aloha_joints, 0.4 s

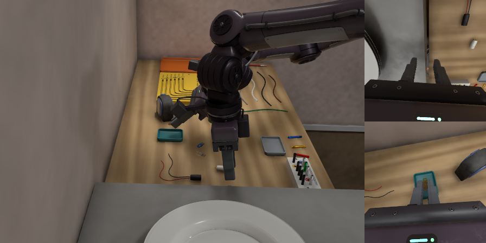R joints 55 26 -56 83 -48 -62 -75, 684 -106 900, 70 -7 -72, -10 -99 0, 9. L joints 114 15 -133 66 -75 42 -53, 572 188 954, -17 2 -99, -12 -99 0, 34. Torso joints 699. Camera 682 918 1450, -1 -88 -47, -100 0 3
[1.997, 0.265, -2.325, 1.158, -1.304, 0.728, -0.919, 0.31, 0.952, 0.448, -0.976, 1.455, -0.845, -1.089, -1.315, 0.08, 0.699]

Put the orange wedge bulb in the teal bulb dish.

[1.996, 0.263, -2.326, 1.153, -1.305, 0.730, -0.921, 0.31, 0.974, 0.441, -1.014, 1.405, -0.787, -1.051, -1.351, 0.05, 0.699]
